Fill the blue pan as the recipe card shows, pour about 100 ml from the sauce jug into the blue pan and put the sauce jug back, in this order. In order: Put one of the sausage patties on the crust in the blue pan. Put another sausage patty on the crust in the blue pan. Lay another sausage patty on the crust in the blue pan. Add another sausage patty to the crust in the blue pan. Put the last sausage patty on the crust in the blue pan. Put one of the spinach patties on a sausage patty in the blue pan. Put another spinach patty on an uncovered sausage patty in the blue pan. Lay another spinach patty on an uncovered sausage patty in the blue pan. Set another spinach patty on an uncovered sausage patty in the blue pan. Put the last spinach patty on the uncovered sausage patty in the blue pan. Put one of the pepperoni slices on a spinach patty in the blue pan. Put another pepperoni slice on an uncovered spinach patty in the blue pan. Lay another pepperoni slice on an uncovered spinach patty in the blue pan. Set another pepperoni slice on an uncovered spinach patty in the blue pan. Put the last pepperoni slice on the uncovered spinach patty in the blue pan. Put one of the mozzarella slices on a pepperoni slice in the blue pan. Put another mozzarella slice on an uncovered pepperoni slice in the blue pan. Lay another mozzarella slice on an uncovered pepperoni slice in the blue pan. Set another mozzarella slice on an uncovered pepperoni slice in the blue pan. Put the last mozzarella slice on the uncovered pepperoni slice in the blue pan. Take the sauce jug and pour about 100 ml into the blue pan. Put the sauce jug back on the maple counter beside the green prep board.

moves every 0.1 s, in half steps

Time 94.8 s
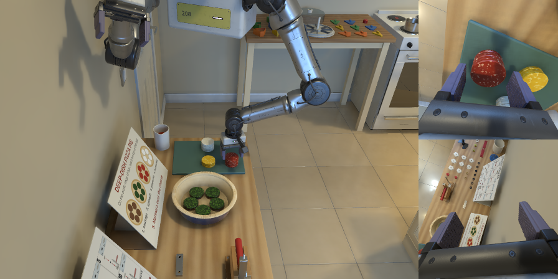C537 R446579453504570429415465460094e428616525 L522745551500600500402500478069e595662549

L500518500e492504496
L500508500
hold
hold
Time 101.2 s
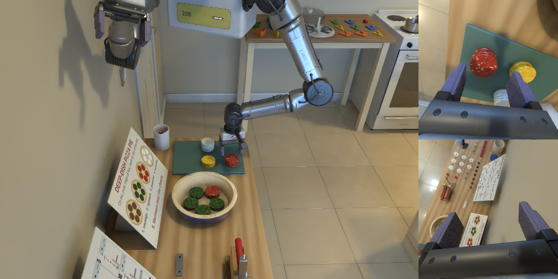C537 R446579454504570429415466460094e428616525 L521738549500600500402500480069e597661546

L506508514
hold
hold
L500516502
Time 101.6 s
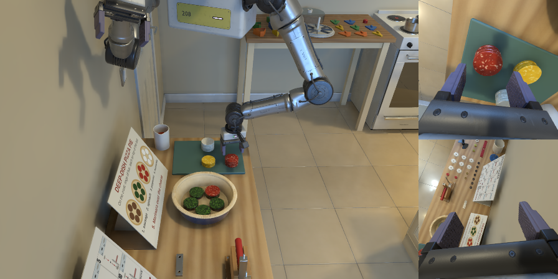C537 R446579453504570429415465460094e428616525 L522739551500600500402500478069e597661548

L500532504
L500542504
L502540502
L500530500
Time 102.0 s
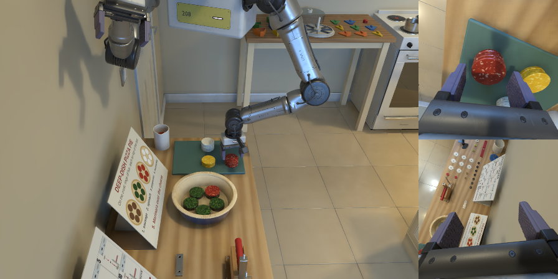C537 R446579453504570429415465460094e428616525 L522746552500600500402500478069e595663550

L500520500
L500510498e494500494
hold
hold
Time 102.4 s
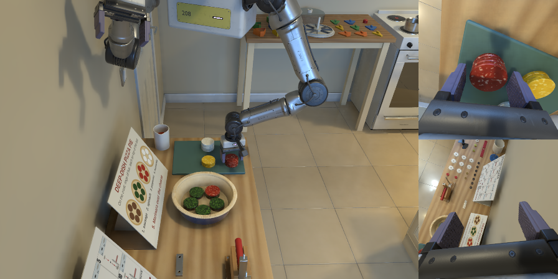C537 R446579453504570429415465460094e428616525 L522749551500600499402500478069e593663549

L500500502502498500485
hold
L500500500500500500500
hold
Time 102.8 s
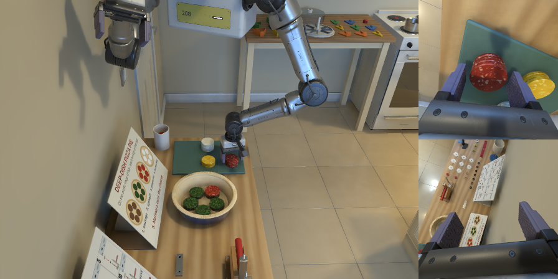C537 R446579453504570429415465460094e428616525 L522749552500600500403500478068e593663549

hold
hold
L500500500500500500493
hold
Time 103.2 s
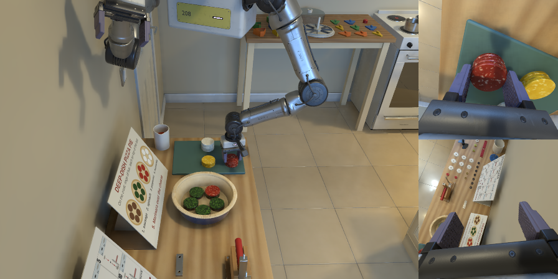C537 R446579453504570429415465460094e428616525 L522749552500600500402500478054e593663549

hold
hold
L500500500500500500490
hold
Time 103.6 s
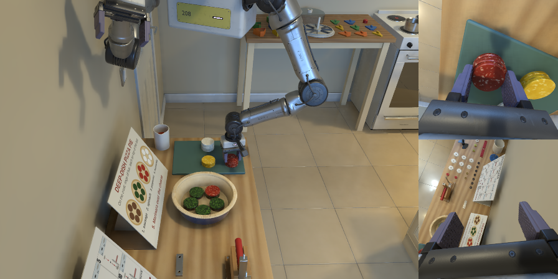C537 R446579453504570429415465460094e428616525 L522749552500600500402500478049e593663549

L500500500500500500503
hold
hold
hold
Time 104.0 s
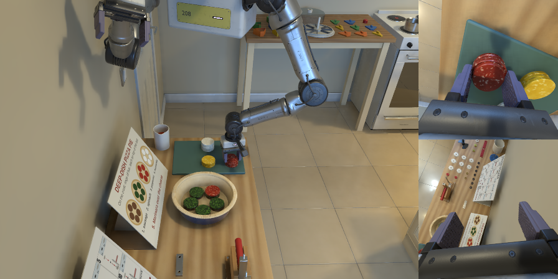C537 R446579453504570429415465460094e428616525 L522749552500600500402500478052e593663549

hold
hold
L500500500500500500497
L500500500500500500509
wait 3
L500500500500500500504
L500498500
hold
hold
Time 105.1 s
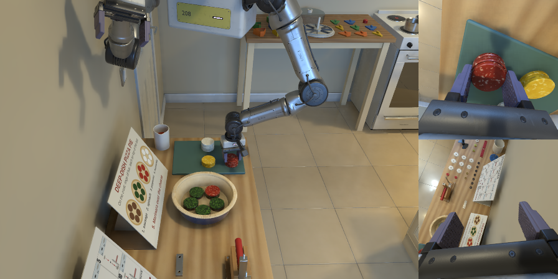C537 R446579453504570429415465460094e428616525 L522749552500600500402500478052e594663549

hold
L500500500500500500506
L500500500500500500509
hold
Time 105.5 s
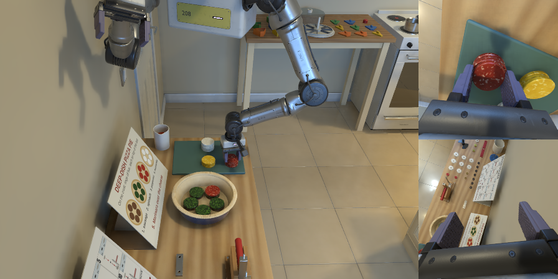C537 R446579453504570429415465460094e428616525 L522749552500600500402500478048e594663549

hold
L498482498500500500495
L492462490
L478444470500494500500
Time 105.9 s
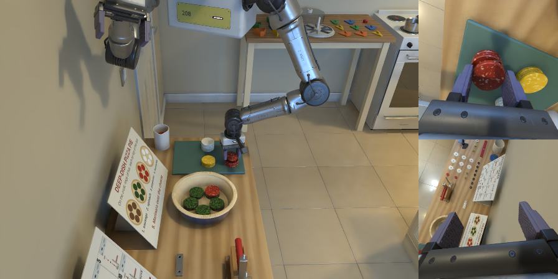C537 R446579454504570429415465460094e428616525 L521744550500600500403500477049e595662549

L462438450500488500500
L450456434500476500500e470510472
L444482428500466500500e454518476
L444498424500462500500
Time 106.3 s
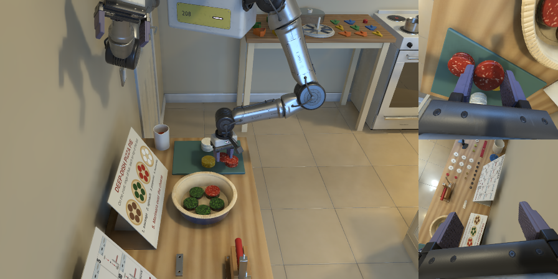C537 R446579453504570429415465460094e428616525 L510736536500600500409500459046e589664544

L444500426500462500500
L446500428500462500496
L444500428500462500509
L444500428500462500500e434514480
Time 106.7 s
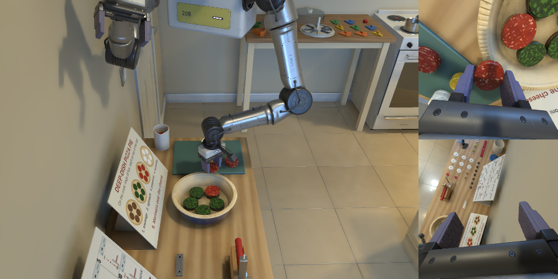C537 R446579454504570429415465460094e428616525 L498736521500600501424500435045e576668541

L444500428498462500500e432510476
L448500430498466500490
L454504440500470500500
L466508454500478500509
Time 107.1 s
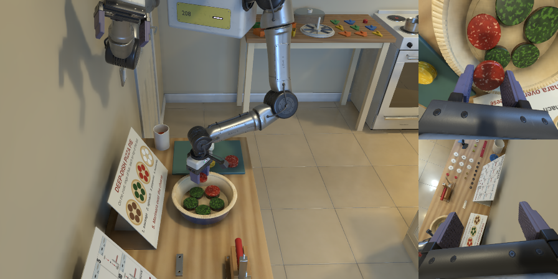C537 R446579453504570429415465460094e428616525 L488737507500600500442500418047e562670537

L478510470500488500500
L490508486
L496502496500498500500
hold
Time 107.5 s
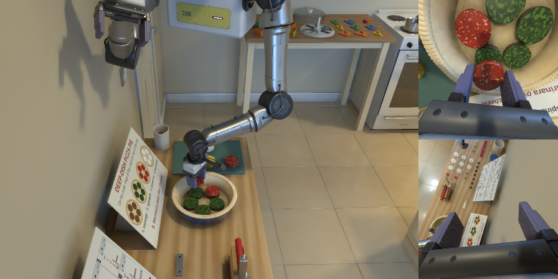C537 R446579453504570429415465460094e428616525 L485738504500600500445500416047e557670536

hold
hold
hold
L498520502
L496542502
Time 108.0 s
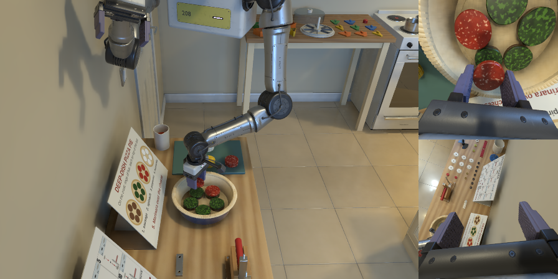C537 R446579453504570429415465460094e428616525 L485741504500600501445501416047e557670536

L496552502
L498548502
L500536500498500500500
L500522500498500500514
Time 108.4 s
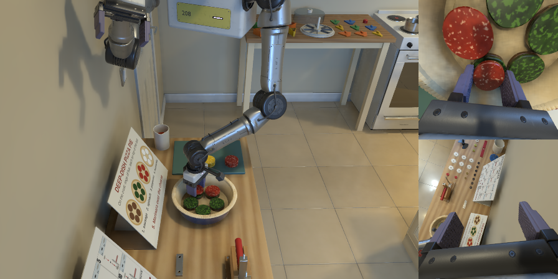C537 R446579454504570429415465460094e428616525 L485750505500600500445500416047e552671537

L500510500
hold
hold
hold
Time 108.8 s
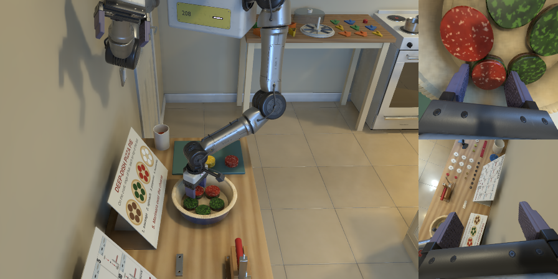C537 R446579453504570429415465460094e428616525 L485751505500600500445500416061e552671537

hold
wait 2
L500484498e512496492
L504464496
L512440494500504500500
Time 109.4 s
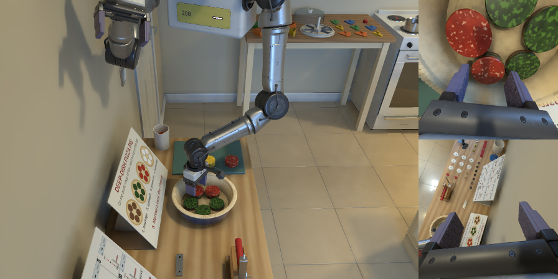C537 R446579453504570429415465460094e428616525 L486746504500600500445500416061e554671536

L522428500500508500508
L538446526500518500500
L550476556502530500500e572492512
L554494576502536500500e572490516
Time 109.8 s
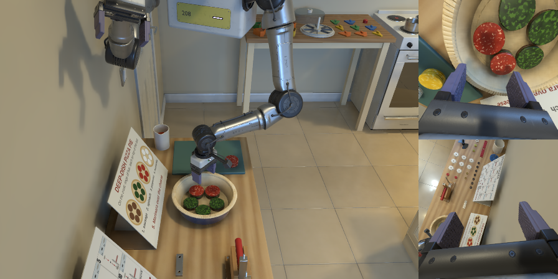C537 R446579454504570429415465460094e428616525 L494736512500600500432500427069e567670537

L552498574500536500500e568490518
L550502574500536500500e562488520
L552502574500534500500e560486520
L552500574500534500500e556484518
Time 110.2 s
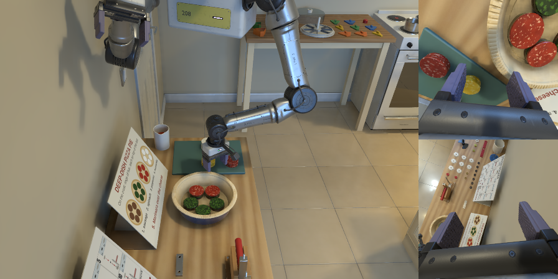C537 R446579453504570429415465460094e428616525 L505736527500600499416499446069e581667541

L552500574502536500500e554482516
L550502574502536500500e550482516
L550504574500534500500e546482516
L548512570500528500500
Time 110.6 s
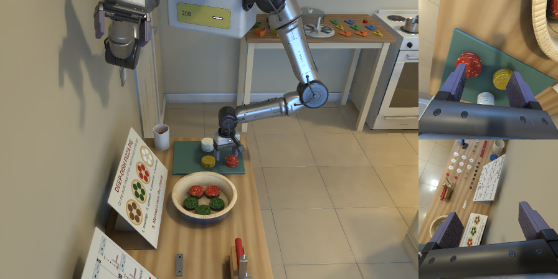C537 R446579454504570429415465460094e428616525 L516737543500600500405500470069e592663544

L542518562500520500500
L532518544500512500500
L518516528500506500500
L508510512
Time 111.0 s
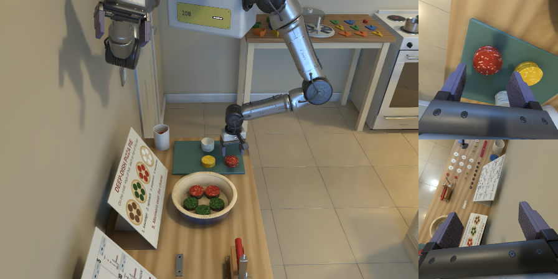C537 R446579453504570429415465460094e428616525 L522740552500600500402500478069e597661549

hold
hold
hold
hold
L500516496
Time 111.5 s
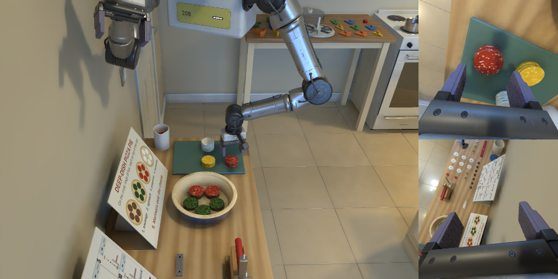C537 R446579453504570429415465460094e428616525 L522741552500600500403500478069e597661549

L500532496
L500540498
L500540498
L500532498e486506496
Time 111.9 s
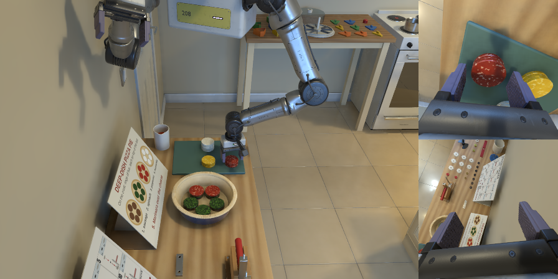C537 R446579454504570429415465460094e428616525 L522749551500600500403500478069e594663550

L500520500
L500508500
hold
hold
L500500500500500500486
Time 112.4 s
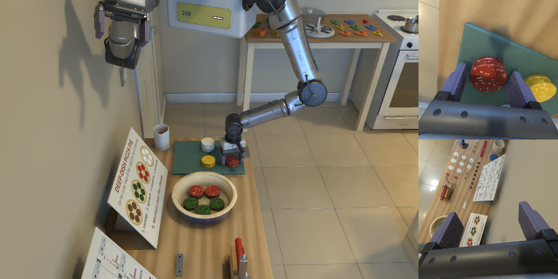C537 R446579453504570429415465460094e428616525 L522751551500600500403500478069e593663549

hold
hold
hold
hold
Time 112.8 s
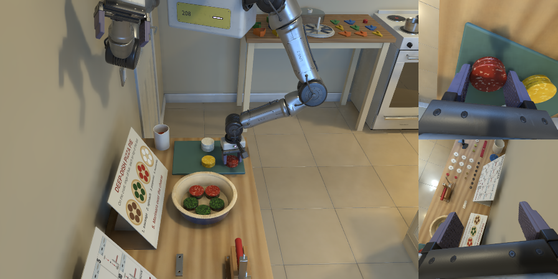C537 R446579453504570429415465460094e428616525 L522751551500600500403500478057e593663549

L500500500500500500497
hold
hold
L500500500500500500496
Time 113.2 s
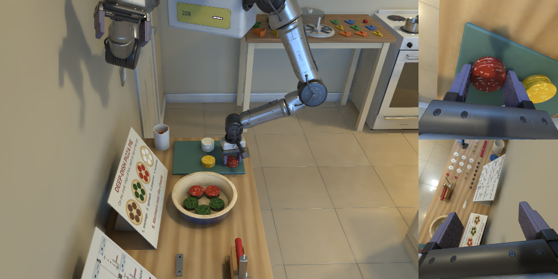C537 R446579453504570429415465460094e428616525 L522751551500600500403500478054e593663549

hold
hold
hold
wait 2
L498482498500500500496
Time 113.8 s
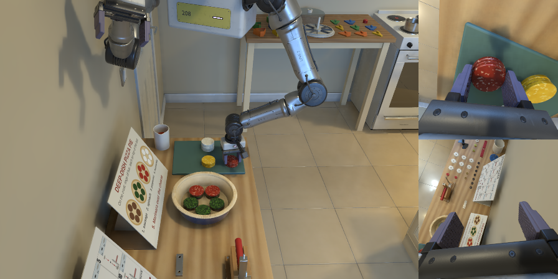C537 R446579454504570429415465460094e428616525 L522751551500600500403500478051e593663549

L494462492
L484440474500504498500
L470430456500508500500
L460448440500518500500
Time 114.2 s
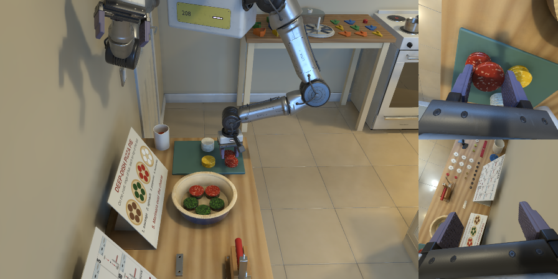C537 R446579453504570429415465460094e428616525 L518738544500600500402500482049e594662545

L456474434500530500500e466500438
L454492434500536500500
L456498434500538500500
L458500438502538500500
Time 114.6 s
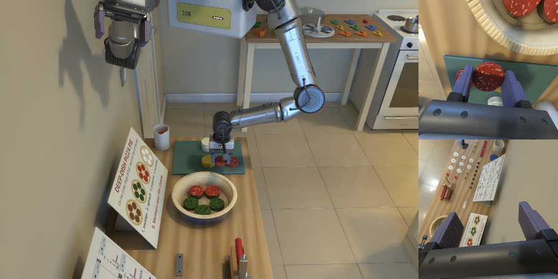C537 R446579454504570429415465460094e428616525 L508736531500600500400500509049e586662533

L458500438500538500500
L460500438500538500500
L458500440500536500500
L458498438500536500500
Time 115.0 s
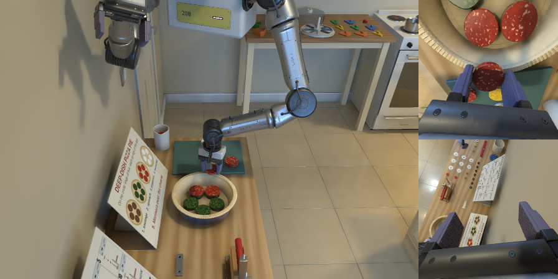C537 R446579453504570429415465460094e428616525 L499736517500600500406500535049e576661523

L458498440500538500500e452486452
L460500440500538500500e452484452
L458500438500536500500
L458500438500536500500
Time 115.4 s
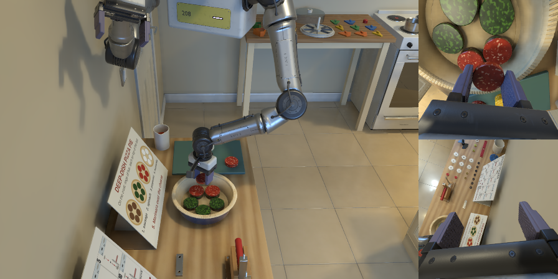C537 R446579453504570429415465460094e428616525 L490736504500600500420500560049e566658514

L458498438500536500500
L462500440500534500500
L464504446500530500500
L472508460500522500500
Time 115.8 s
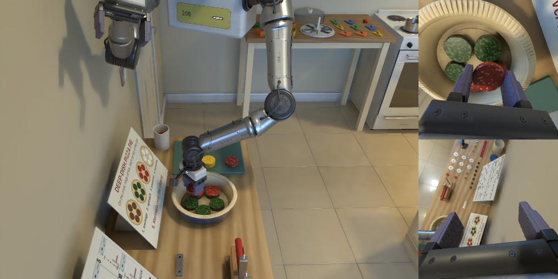C537 R446579453504570429415465460094e428616525 L482737492501600500436500577049e555655508

L482510474500514500500
L492508488
hold
hold
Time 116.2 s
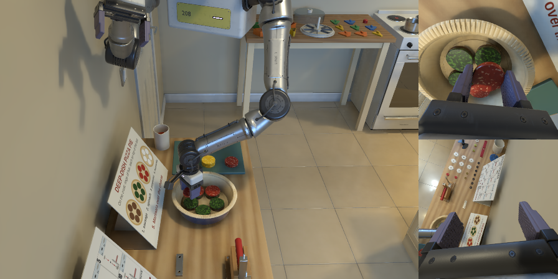C537 R446579453504570429415465460094e428616525 L480738490500600501440500580049e551655507

hold
L500522498
L500542498
L500550502
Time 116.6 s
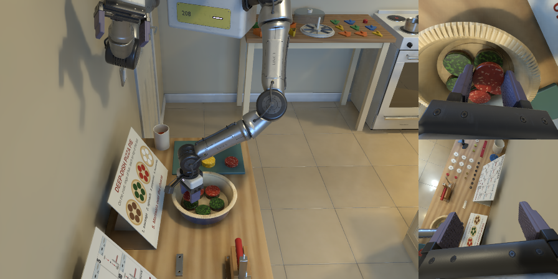C537 R446579454504570429415465460094e428616525 L480744490500600501439500580049e548656508

L500548500498500502500
L500538500
L500522500500500500512
L500510498
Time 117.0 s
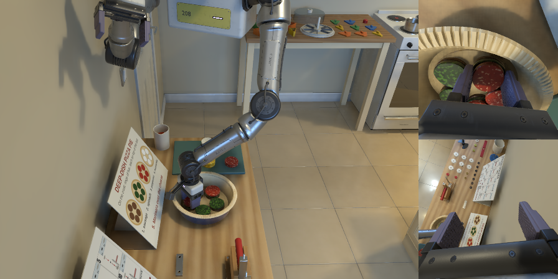C537 R446579454504570429415465460094e428616525 L480751490500600500439500580049e544658512

hold
hold
hold
hold
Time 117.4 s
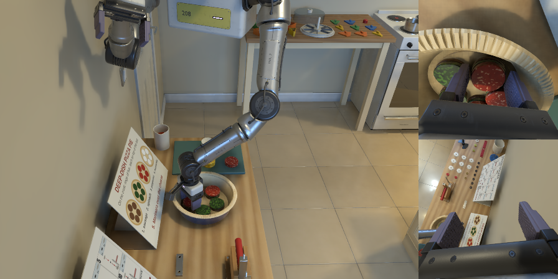C537 R446579453504570429415465460094e428616525 L480751490500600500439500580061e543658512

hold
hold
L502482502
L504464502e528486480
L516440506500498500500
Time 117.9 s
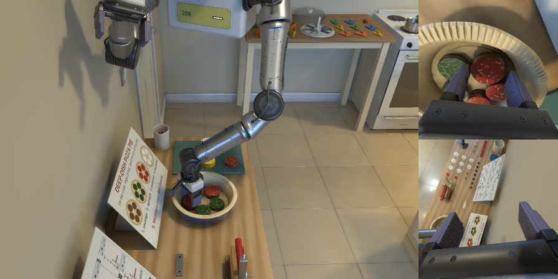C537 R446579454504570429415465460094e428616525 L481746490500600500439500579061e546657510

L526428516500492500508
L538446538500482500500
L540476554500470500500
L540494562502464500500
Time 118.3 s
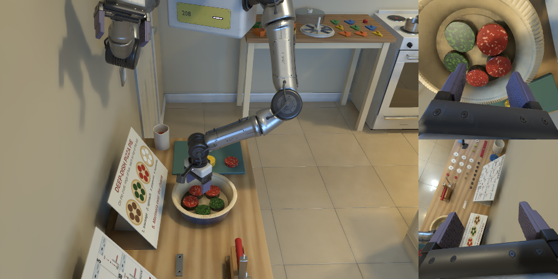C537 R446579454504570429415465460094e428616525 L488736498500600500427500569069e561656509

L538500562502464500500
L536502560500464500500
L536502560500464500500
L538500558500464500500e542508532
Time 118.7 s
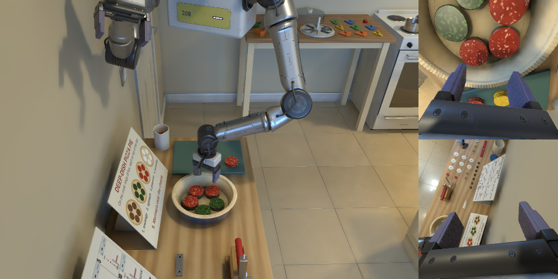C537 R446579454504570429415466460094e428616525 L496736511500600500412500547069e571659517

L538500556500466500500
L536502558500466500500
L536502560502464500500
L536500558500464500500
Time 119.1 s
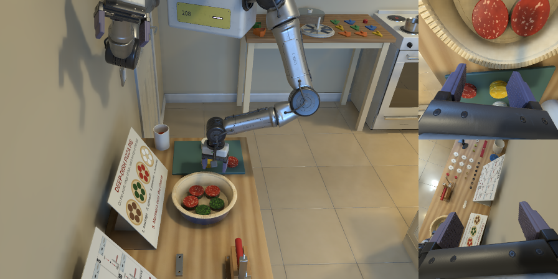C537 R446579454504570429415466460094e428616525 L504736523500600500403500522069e580661525

L536500556500466500500
L536502558500466500500
L538502558500464498500
L540502562500464500500e536500546
